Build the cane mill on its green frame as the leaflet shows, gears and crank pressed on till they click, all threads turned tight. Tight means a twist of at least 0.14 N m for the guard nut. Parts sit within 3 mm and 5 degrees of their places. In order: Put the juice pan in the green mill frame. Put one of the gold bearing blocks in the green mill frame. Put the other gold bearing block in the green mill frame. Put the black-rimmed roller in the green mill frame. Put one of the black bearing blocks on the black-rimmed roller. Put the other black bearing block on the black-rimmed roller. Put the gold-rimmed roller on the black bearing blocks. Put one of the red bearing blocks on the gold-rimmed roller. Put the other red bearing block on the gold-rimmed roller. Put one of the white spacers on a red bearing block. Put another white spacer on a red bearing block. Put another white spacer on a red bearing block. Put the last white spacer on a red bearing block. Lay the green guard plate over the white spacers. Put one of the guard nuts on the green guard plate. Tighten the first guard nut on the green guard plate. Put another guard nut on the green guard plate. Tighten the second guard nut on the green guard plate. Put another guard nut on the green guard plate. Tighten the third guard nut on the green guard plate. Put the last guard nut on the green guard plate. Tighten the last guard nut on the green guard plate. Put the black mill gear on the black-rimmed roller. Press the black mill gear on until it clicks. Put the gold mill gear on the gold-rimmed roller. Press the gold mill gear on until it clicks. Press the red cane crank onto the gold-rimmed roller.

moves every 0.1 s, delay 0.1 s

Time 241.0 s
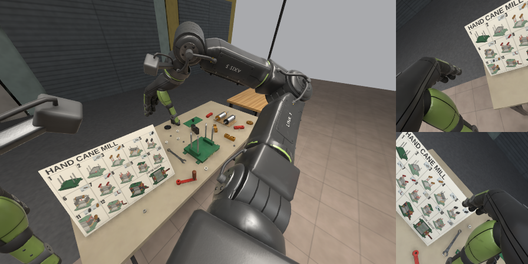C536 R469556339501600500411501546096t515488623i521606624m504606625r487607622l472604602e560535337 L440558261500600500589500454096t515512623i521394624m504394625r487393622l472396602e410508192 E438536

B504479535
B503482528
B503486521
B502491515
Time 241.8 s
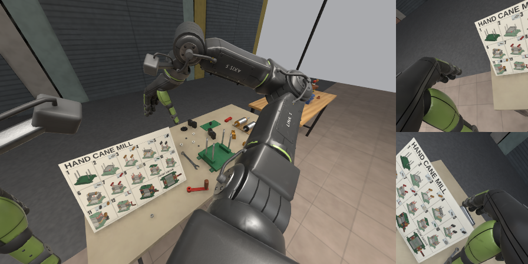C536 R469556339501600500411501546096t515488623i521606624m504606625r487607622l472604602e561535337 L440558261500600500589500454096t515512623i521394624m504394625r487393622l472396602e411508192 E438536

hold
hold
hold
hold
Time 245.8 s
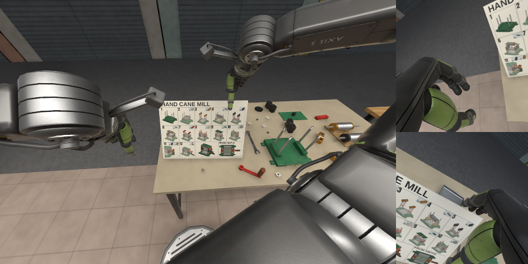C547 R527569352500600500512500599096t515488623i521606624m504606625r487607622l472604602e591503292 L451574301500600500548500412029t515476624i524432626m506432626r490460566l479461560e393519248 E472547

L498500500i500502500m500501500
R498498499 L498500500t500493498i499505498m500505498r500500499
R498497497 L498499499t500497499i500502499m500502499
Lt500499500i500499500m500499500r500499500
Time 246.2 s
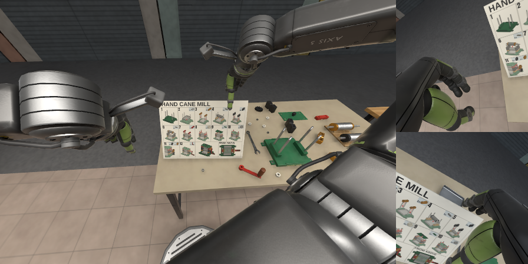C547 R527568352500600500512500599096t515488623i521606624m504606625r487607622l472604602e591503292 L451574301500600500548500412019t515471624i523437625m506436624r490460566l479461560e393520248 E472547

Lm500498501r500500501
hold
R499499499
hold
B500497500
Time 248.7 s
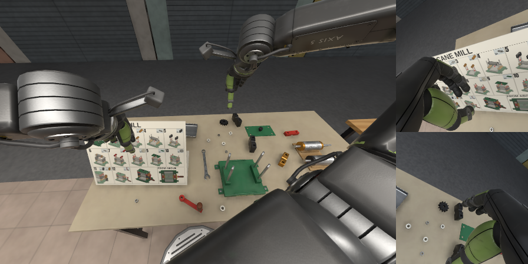C547 R527568351500600500512500599096t515488623i521606624m504606625r487607622l472604602e591503292 L451574301500600500548500412022t515472624i524435625m506435625r490460566l479461559e393520248 E472547

B498438501
B498438501
B498440501
B498443501
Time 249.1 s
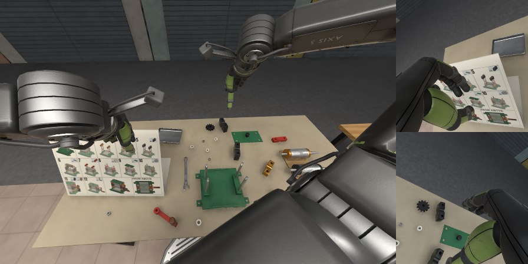C547 R527568351500600500512500599096t515488623i521606624m504606625r487607622l472604602e591503292 L451574301500600500548500412022t515472624i524435625m506435625r490460566l479461559e393520248 E472547

B499444501
B499446501
B498449501
B498452501
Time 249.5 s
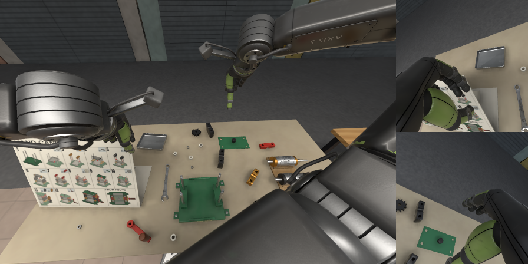C547 R526568351500600500512500599096t515488623i521606624m504606625r487607622l472604602e590502292 L450574301500600500548500412022t515472624i524435625m506435625r490460566l479461559e392520248 E472547

B499455501
B499458500
B499463500
B499467501
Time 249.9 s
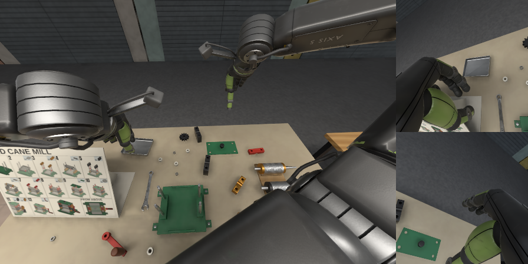C547 R526568351500600500512500599096t515488623i521606624m504606625r487607622l472604602e590502292 L450574301500600500548500412022t515472624i524435625m506435625r490460566l479461559e392520248 E472547

B499471501
B499475500
B499480500
B499485501
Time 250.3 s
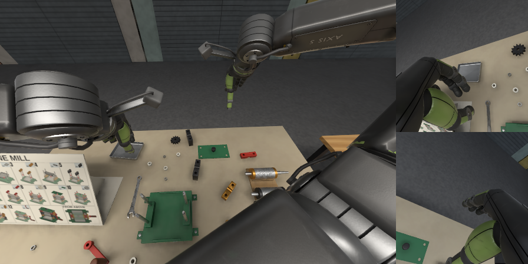C547 R526568351500600500512500599096t515488623i521606624m504606625r487607622l472604602e590502292 L450574301500600500548500413022t515472624i524435625m506435625r490460566l479461559e392520247 E472547

B500489500
B500494500
hold
hold
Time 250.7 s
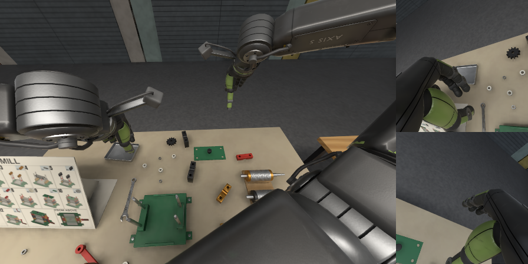C547 R526568351500600500512500599096t515488623i521606624m504606625r487607622l472604602e590502292 L450574301500600500548500412022t515472624i524435625m506435625r490460566l479461559e392520247 E472547

hold
hold
hold
hold
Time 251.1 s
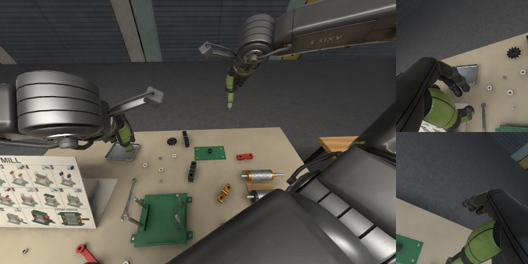C547 R527568351501600500512500599096t515488623i521606624m504606625r487607622l472604602e591502293 L451574301500600500548500413022t515472624i524435625m506435625r490460566l479461559e393520248 E472547

hold
hold
L492513507501494501500
L485529518502488501500
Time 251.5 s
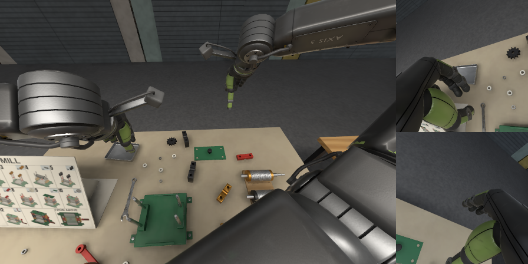C547 R527568351500600500512500599096t515488623i521606624m504606625r487607622l472604602e591502292 L450574301500600500548500413022t515472624i524435625m506435625r490460566l479461559e393520248 E472547

L480541527502483502500
L477546531503480502500
L476549532504479503500
L475551532504478503500
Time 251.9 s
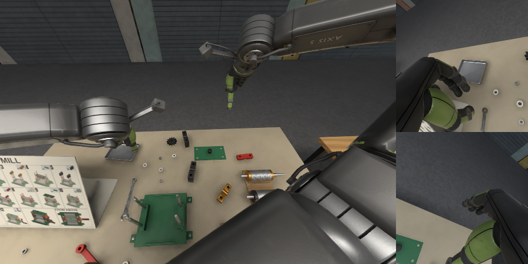C547 R527568352500600500512500599096t515488623i521606624m504606625r487607622l472604602e591503292 L442591312497600502568503426022t515472624i524434625m506435625r490460566l479461559e395528256 E472547

L475550532503478503500
L474550533503478503500
L475550533503478504500
L476550533502479504500
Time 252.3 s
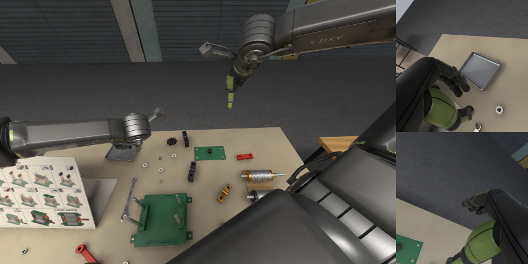C547 R527568351500600500512500599096t515488623i521606624m504606625r487607622l472604602e591502292 L431613327491600504588509453022t515472624i524434625m506435625r490460566l479461559e402543267 E472547

L477546531502480503500
L479542529502481503500
L483533523502485503500e531542511
L489523516502490502500e524536504
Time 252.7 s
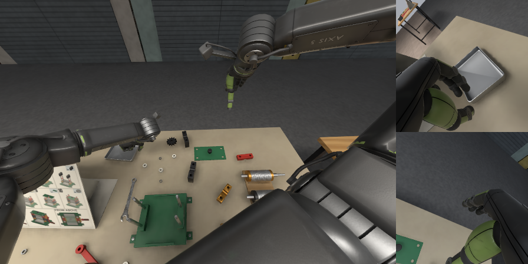C547 R527568351500600500512500599096t515488623i521606624m504606625r487607622l472604602e591502292 L420634341485599502597515482022t515472624i524434625m506435625r490460566l479461559e415560275 E472547

L493512507501495501500e515521502
L497503501
L499500499501500500500
hold
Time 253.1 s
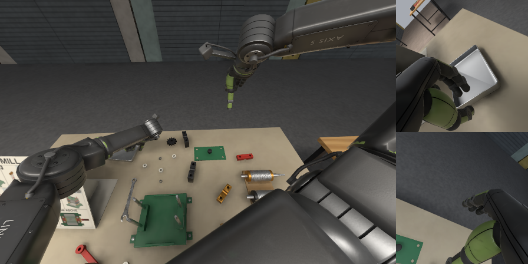C547 R527568351500600500512500599096t515488623i521606624m504606625r487607622l472604602e591502292 L416642345483598501598517491022t515472624i524434625m506435625r490460566l479461559e421570276 E472547

hold
hold
L500498498
L501498497
hold
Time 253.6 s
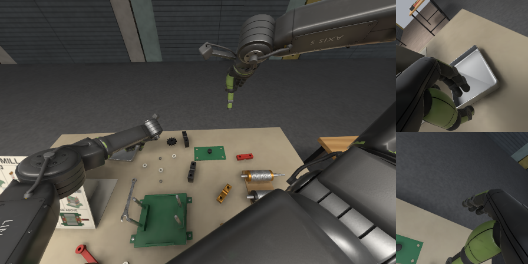C547 R527568351500600500512500599096t515488623i521606624m504606625r487607622l472604602e591502292 L417641345483598502598517491022t515472624i524434625m506435625r490460566l479461559e421570276 E472547

hold
L499500499
L493506500
L488514502e503518497
L487520502500499500500e506524496
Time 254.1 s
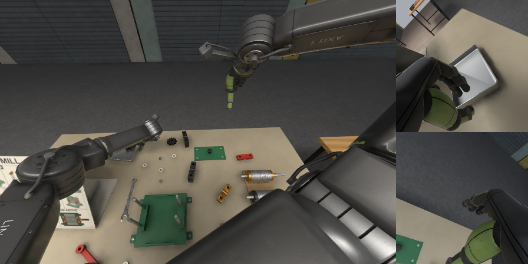C547 R527568351500600500512500599096t515488623i521606624m504606625r487607622l472604602e591502292 L416643345483598502598517491022t515472624i524434625m506435625r490460566l479461559e421571276 E472547

L489521501e509523496
L494515500500500500500e509517498
L499509499e507510498
hold
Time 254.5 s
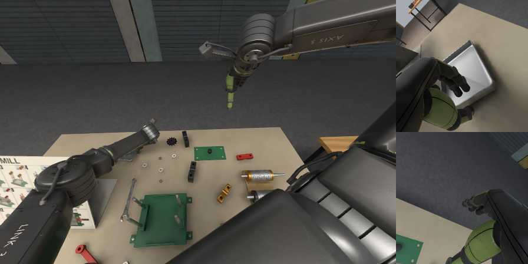C547 R527568351500600500512500599096t515488623i521606624m504606625r487607622l472604602e591502292 L411651346483599500598517492022t515472624i524434625m506435625r490460566l479461559e424580275 E472547

L500501498
hold
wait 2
Lt500495500i500504500m500505500
hold
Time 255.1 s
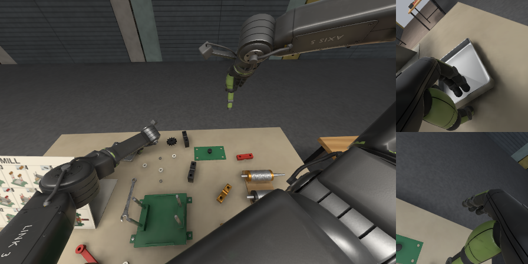C547 R527568351500600500512500599096t515488623i521606624m504606625r487607622l472604602e591502292 L411652346483598501598517492022t515472624i524434625m506435625r490460566l479461559e425581275 E472547

Li500505500m500505500
Lt500496500i500505500m500505500
Li500505500m500505500
Lt500497500i500505500m500505500
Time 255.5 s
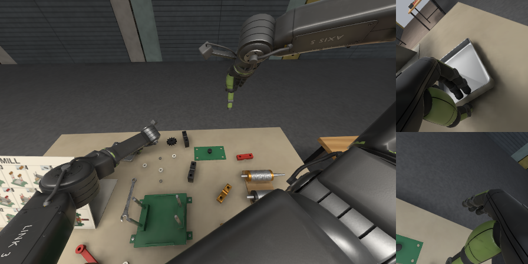C547 R527568351500600500512500599096t515488623i521606624m504606625r487607622l472604602e591502292 L411652346483598501598517492011t515466624i524440625m506441625r490460566l479461559e425581275 E472547

Lt500496500i500505500m500505500
Li500505500m500501500
Lt500496500i500505500
Lt500494498i499503498m500504498r500500499
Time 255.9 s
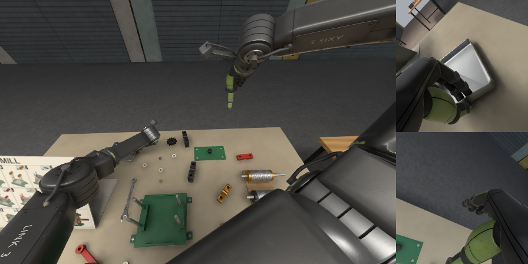C547 R527568351500600500512500599096t515488623i521606624m504606625r487607622l472604602e591502292 L411652346483598501598517492001t515462624i524446626m506446626r490460566l479461559e425581275 E472547

Lt502479491i497510495m499512494r500500497l500499498
Lt505466482i495517491m499517490l501500497
L499497499t506463478i495519490m499518489r500500497l501500497
L500492499500500502500m499519489r500500497l501499497
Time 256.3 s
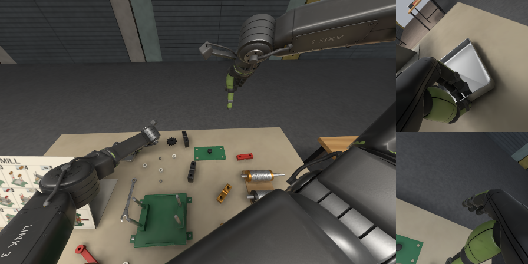C547 R527568351500600500512500599096t515488623i521606624m504606625r487607622l472604602e591502292 L411652346483598501598517492000t515460624i525448625m505447625r490460564l479461558e425581275 E472547

L500486498501500504500r500500497l501500497e499499501
L502479498501500509500i493519491r500500497l500500498e502499500
L502475498502500513500t505465479i493519490r500500497l500500498
L503477499502500512500
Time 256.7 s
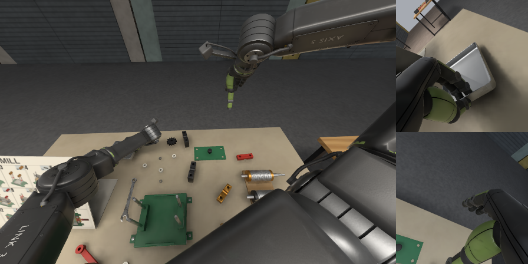C547 R527568351500600500512500599096t515488623i521606624m504606625r487607622l472604602e591502292 L411647346476597501597524492000t516458623i525447625m507446626r490460561l479461554e424580275 E472547

L501483498501500509500t505467481i495523488m498521487r500499498l500499498
L500490499
L500496499500500502500
Lr499499499l500499499
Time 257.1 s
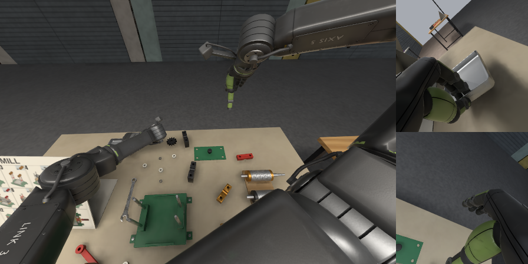C547 R527568351500600500512500599096t515488623i521606624m504606625r487607622l472604602e591502292 L412640346463593503593537492000t516458623i523446626m506447626r490459558l479460552e425578276 E472547

L500499498
hold
Lt504467481r500499499
L499499498
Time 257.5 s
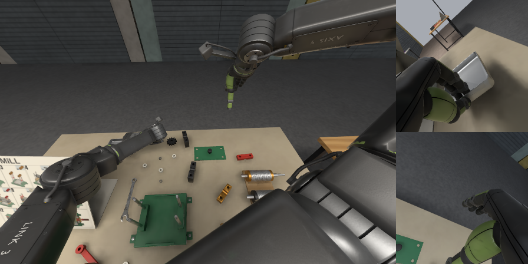C547 R527568351500600500512500599096t515488623i521606624m504606625r487607622l472604602e591502292 L412640346463593502592537492000t516458623i523446626m506447626r490459557l478459551e426578276 E472547

hold
hold
hold
L504481493500507502500
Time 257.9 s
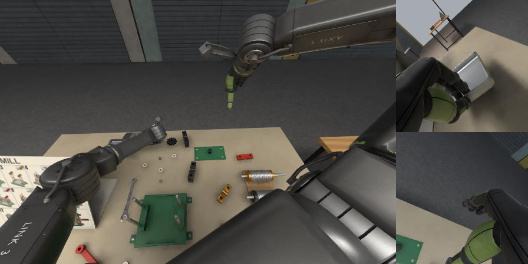C547 R527568351500600500512500599096t515488623i521606624m504606625r487607622l472604602e591502292 L412640346463593502593537492000t516458623i523446626m506447626r490458556l478459551e426578276 E472547

L508463489500514503500
L511450485501519504500e462459493
L513444482500523505500t504468482m498521486r500499499l500499500e466444492
Re500501501 L514439481500525505500e470440488
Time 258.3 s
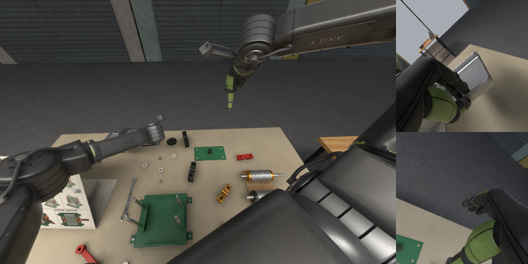C547 R527568351500600500512500599096t515488623i521606624m504606625r487607622l472604602e591502292 L416624342461591512587541472000t516458623i523446626m506447626r490458556l478459551e414568273 E472547

L515438480500525505500
L513445483500522505500
L509461488501516503500
L504478493501509502500e494479491
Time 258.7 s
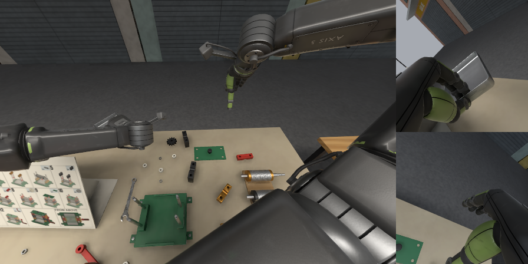C547 R527568351500600500512500599096t515488623i521606624m504606625r487607622l472604602e591503292 L422600336461588526569547445000t516458623i523446626m507447626r490457556l478458551e402545267 E472547

L501490497500503501500e500488497
Le501496500
hold
hold
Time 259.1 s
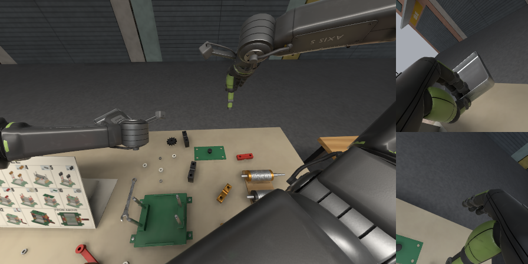C547 R527568351500600500512500599096t515488623i521606624m504606625r487607622l472604602e591503292 L423597335462588528566547441000t516458623i523446626m507447626r490457556l478458551e400539265 E472547

hold
hold
B496503496
Lt503469482m497522485 B490507489
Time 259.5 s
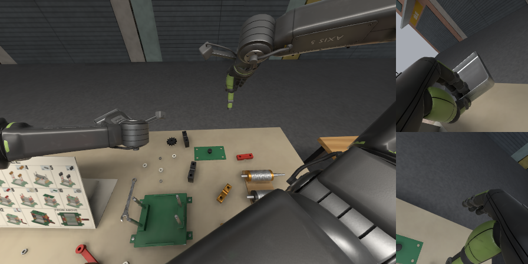C547 R527568351500600500512500599096t515488623i521606624m504606625r487607622l472604602e591502292 L423597335462588528566547441000t516458623i523446626m507447626r490457556l478458551e400539264 E472547

B483511481
B477515475
L500497495 B471520469
B466525462
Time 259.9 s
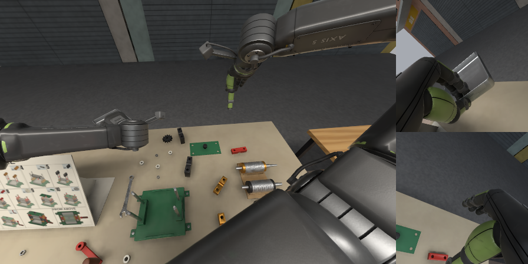C547 R527568350500600500512500599096t515488623i521606624m504606625r487607622l472604602e590502293 L423597334462588528566547441000t516458623i523446626m507447625r490457556l478458551e399539264 E472547

B461528456
B456532451
B453535447
B450537443
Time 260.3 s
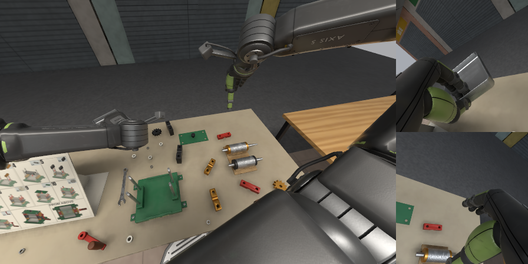C547 R526568350500600500512500599096t515488623i521606624m504606625r487607622l472604602e589502296 L423597335462588528566547441000t516458623i523446626m507447625r490457556l478458551e399539264 E472547

B447538441
B445541438
B444542437
Lt503469483i495522489 B444542436
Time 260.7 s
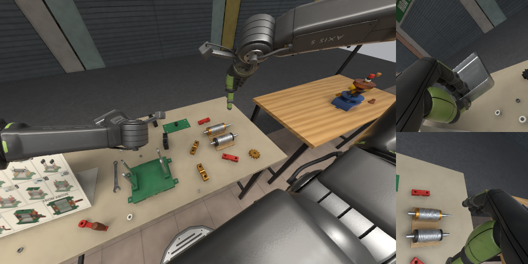C547 R526568351500600500512500599096t515488623i521606624m504606625r487607622l472604602e588502298 L422597335462588528566547441000t516458623i523446626m507447625r490457556l478458551e398539266 E472547

B444542436
B445542437
Li494520490m497522484 B446540439
B449538442
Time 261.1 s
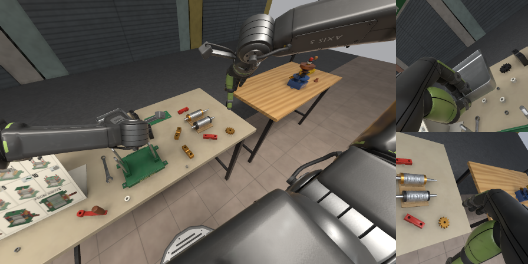C547 R526568351500600500512500599096t515488623i521606624m504606625r487607622l472604602e589502298 L422597335462588528566547441000t516459623i525447625m507447625r490457556l478458551e399539266 E472547

B452535445
B456532450
Li495521489 B459529454
B464526460
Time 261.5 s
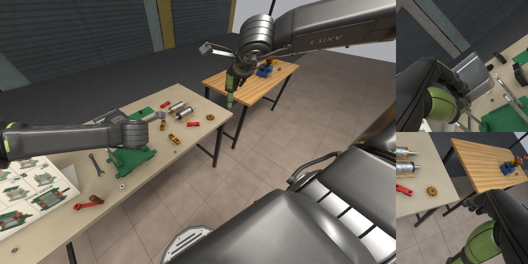C547 R526568352500600500512500599096t515488623i521606624m504606625r487607622l472604602e589503297 L423597336462588528566547441000t515458623i523447625m507447625r490457556l478458551e399539266 E472547

B469522466
B475518472
B481513479
B487508486
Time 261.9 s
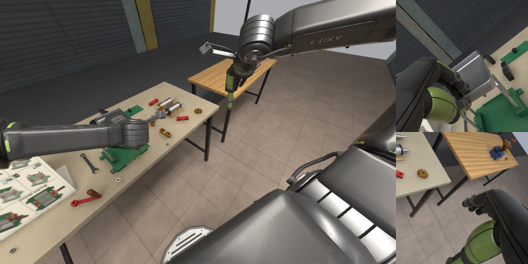C547 R527568352500600501512499599096t515488623i521606624m504606625r487607622l472604602e590503295 L423597336462588528566547442000t516459623i525447625m507447625r490457556l478458551e400539266 E472547

B493504493
hold
hold
hold
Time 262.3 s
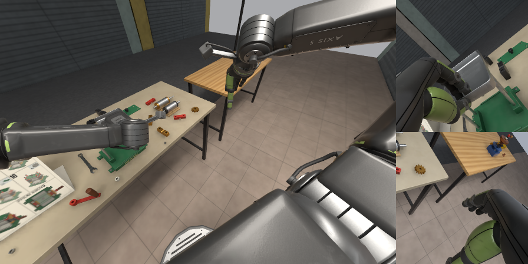C547 R527568352500600500512500599096t515488623i521606624m504606625r487607622l472604602e591503293 L423597336462588528566547441000t516459623i525447625m507447625r490457556l478458551e400539265 E472547

hold
hold
L507505484
L514514472
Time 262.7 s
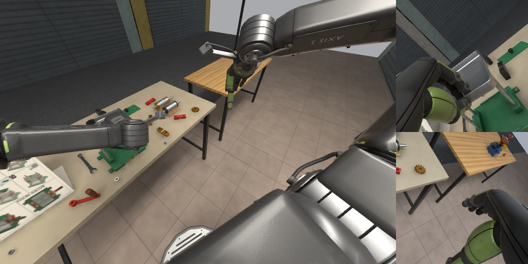C547 R527568351500600500512500599096t515488623i521606624m504606625r487607622l472604602e591502292 L423597335462588528566547442000t516459623i525447625m507447625r490457556l478458551e400539264 E472547

L517525469
L516535471501500500500
L511547478
R499499499 L506553488
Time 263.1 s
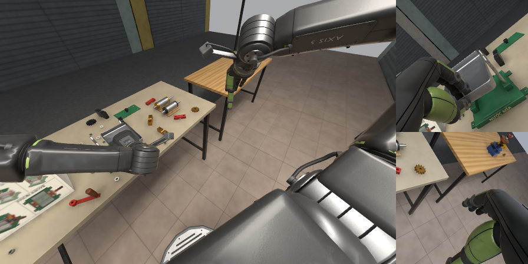C547 R527568351500600500512500599096t515488623i521606624m504606625r487607622l472604602e591503292 L430611323462588529566548442000t516459623i525447625m507447625r490457556l478458551e402546267 E472547

L503555493
L502552495
L501538496e505529501
L501524497t504469484m497523484e504520500
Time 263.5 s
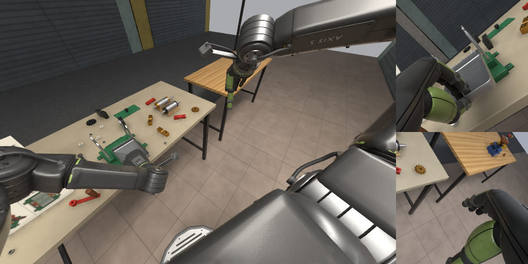C547 R527568351500600500512500599096t515488623i521606624m504606625r487607622l472604602e591502292 L432634320462588529566548442000t516459623i525447625m507447625r490457556l478458551e407561271 E472547

L500511498
hold
hold
hold
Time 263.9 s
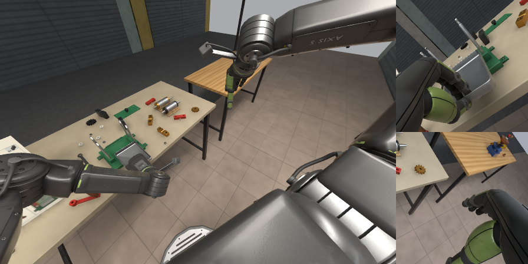C547 R527568351500600500512500599096t515488623i521606624m504606625r487607622l472604602e591502292 L432639320462588529566548442000t516459623i525447625m507448625r490457556l478458551e408567271 E472547

hold
hold
L500498499
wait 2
L494498504500498499500
L487497509500497498500
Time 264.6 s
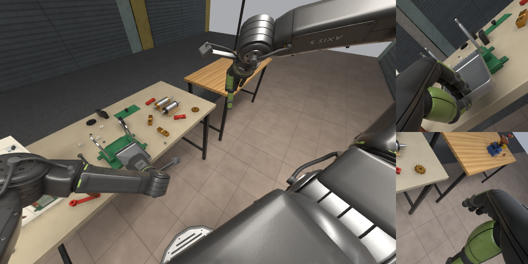C547 R527568351500600500512500599096t515488623i521606624m504606625r487607622l472604602e591502292 L432639320462588529566548442000t516459623i525447625m507448625r490457556l478458551e408567271 E472547

L480497513500497498500
L474498517500497499500
L471498520
L471498521
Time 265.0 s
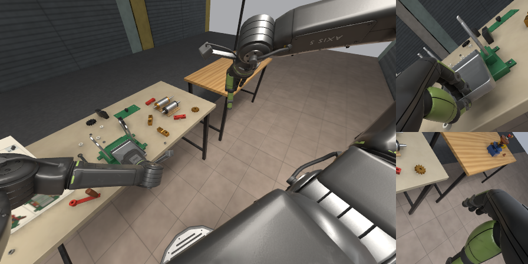C547 R526568351500600500512500599096t515488623i521606624m504606625r487607622l472604602e591502292 L424638326463589526570545444000t516459623i525447625m507448625r490457556l478458551e404564269 E472547

L478498516501500500500
L485498510
L492498504
hold
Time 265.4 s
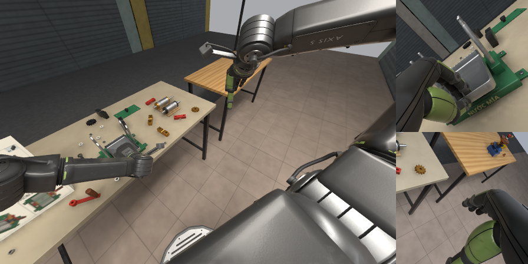C547 R527568351500600500512500599096t515488623i521606624m504606625r487607622l472604602e591502292 L414638333463589526570545445000t516459623i525447625m507448625r490457556l478458551e402563267 E472547

hold
hold
hold
L501499498
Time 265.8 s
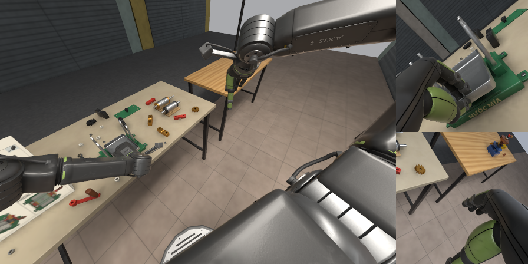C547 R527568351500600500512500599096t515488623i521606624m504606625r487607622l472604602e591503292 L413638334463589526570545445000t516459623i525447625m507448625r490457556l478458551e401563267 E472547

L501500498
hold
hold
hold
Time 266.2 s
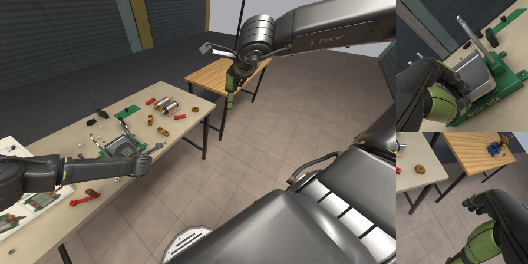C547 R527568351500600500512500599096t515488623i521606624m504606625r487607622l472604602e591503292 L413639333463589526570545445000t516459623i525447625m507448625r490457556l478458551e401563267 E472547

L496500501
L492502504
L489504506
L488506507
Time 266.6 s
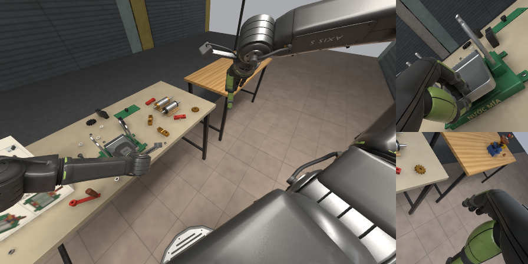C547 R527568351500600500512500599096t515488623i521606624m504606625r487607622l472604602e591502292 L411640335463589526570545445000t516459623i525447625m507448625r490457556l478458551e401563267 E472547

L489507507500500499500
L492506505
L494506503498500497500
L495506502497500495500
